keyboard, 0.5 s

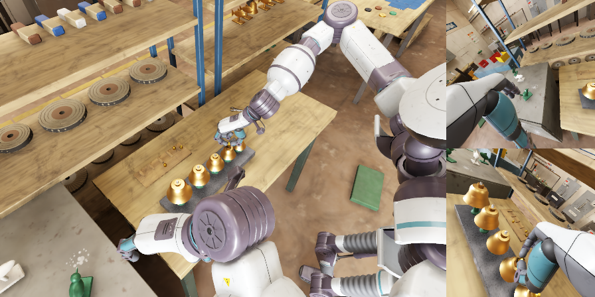R 46 861 733, 0 100 0, -99 0 17, 0, tips 24 42 133, 27 71 136, 9 54 93. L -90 555 187, 0 100 1, 99 0 -10, 119, tips 21 14 152, 30 -130 154, 6 -130 154. Base. Camera 992, 2 77 64, 100 -3 0

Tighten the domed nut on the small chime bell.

R> d1 w1 e40 x1 thumb 2 5 -4 index 2 -6 -4 middle 0 0 -5
